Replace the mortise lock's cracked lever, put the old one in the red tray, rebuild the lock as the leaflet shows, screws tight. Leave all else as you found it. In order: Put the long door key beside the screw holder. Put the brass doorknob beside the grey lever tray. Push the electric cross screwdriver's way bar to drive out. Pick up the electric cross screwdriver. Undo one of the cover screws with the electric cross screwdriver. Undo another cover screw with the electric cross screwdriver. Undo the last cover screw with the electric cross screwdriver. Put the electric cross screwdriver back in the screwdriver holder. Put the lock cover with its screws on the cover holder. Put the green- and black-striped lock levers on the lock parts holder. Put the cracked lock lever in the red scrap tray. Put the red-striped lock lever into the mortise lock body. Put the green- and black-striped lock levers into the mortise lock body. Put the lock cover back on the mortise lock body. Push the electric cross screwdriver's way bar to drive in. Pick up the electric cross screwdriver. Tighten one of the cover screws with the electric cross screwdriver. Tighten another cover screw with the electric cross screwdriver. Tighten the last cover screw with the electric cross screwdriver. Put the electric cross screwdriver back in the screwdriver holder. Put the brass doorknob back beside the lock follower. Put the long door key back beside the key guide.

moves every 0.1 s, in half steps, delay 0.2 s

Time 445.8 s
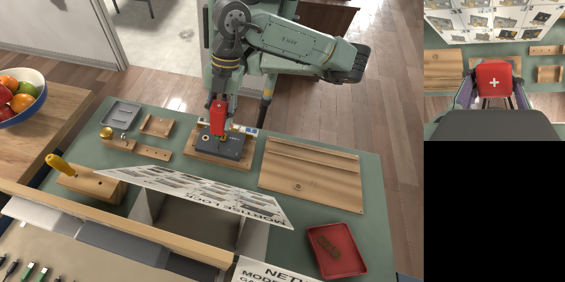C557 R505622344491595471405500532042e592603374

hold
hold
hold
hold
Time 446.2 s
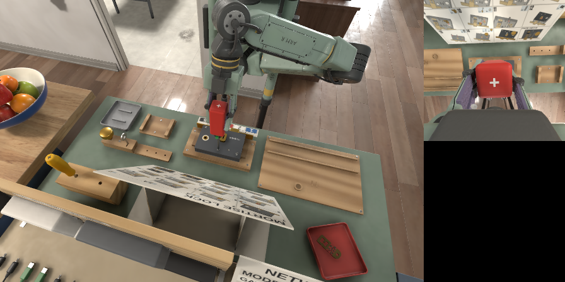C557 R505623344491595471405500531042e592603374

hold
hold
hold
hold
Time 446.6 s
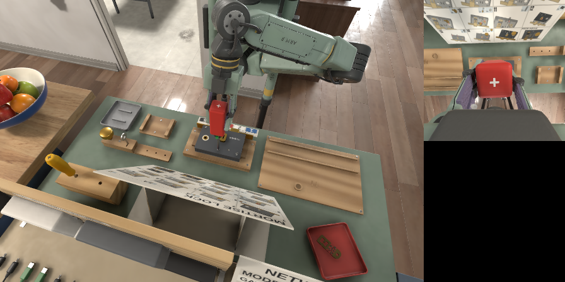C557 R505623344491595471405500530042e591603374

R502510499504506498500
hold
hold
R501498502
